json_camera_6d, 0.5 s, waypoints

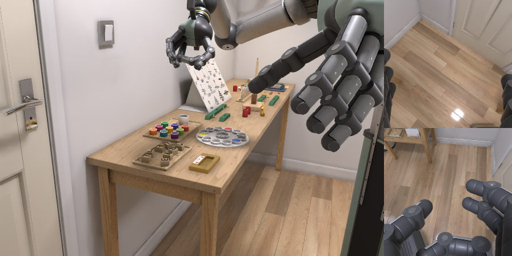R -12 -161 825, -20 84 -50, -98 -12 17, 35, tips 0 -28 145, 23 29 146, 0 25 147, -23 -22 97. L 97 -33 342, -73 68 10, -16 -32 94, 126, tips 0 76 145, 23 -74 147, 0 -74 147, -23 -74 147. Base. Camera 504, 3 -95 -32
{"right": {"position": [-0.012, -0.161, 0.825], "rotation": [-0.084, -0.527, -0.846, -0.977, -0.124, 0.174], "gripper": 0.035, "thumb": [0.000, -0.028, 0.145], "index": [0.023, 0.029, 0.146], "middle": [0.000, 0.025, 0.147], "ring": [-0.023, -0.022, 0.097]}, "left": {"position": [0.097, -0.033, 0.342], "rotation": [-0.668, -0.663, -0.338, -0.160, -0.316, 0.935], "gripper": 0.126, "thumb": [0.000, 0.076, 0.145], "index": [0.023, -0.074, 0.147], "middle": [0.000, -0.074, 0.147], "ring": [-0.023, -0.074, 0.147]}, "base": [0.000, 0.000, 0.000]}

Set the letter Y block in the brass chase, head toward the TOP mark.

{"right": {"position": [-0.026, -0.135, 0.904], "rotation": [-0.180, -0.494, -0.851, -0.943, -0.158, 0.292], "gripper": 0.035, "thumb": [0.000, -0.028, 0.145], "index": [0.023, 0.029, 0.146], "middle": [0.000, 0.025, 0.147], "ring": [-0.023, -0.022, 0.097]}, "left": {"position": [0.097, -0.033, 0.342], "rotation": [-0.668, -0.663, -0.339, -0.160, -0.316, 0.935], "gripper": 0.126, "thumb": [0.000, 0.076, 0.145], "index": [0.023, -0.074, 0.147], "middle": [0.000, -0.074, 0.147], "ring": [-0.023, -0.074, 0.147]}, "base": [0.000, 0.000, 0.000]}
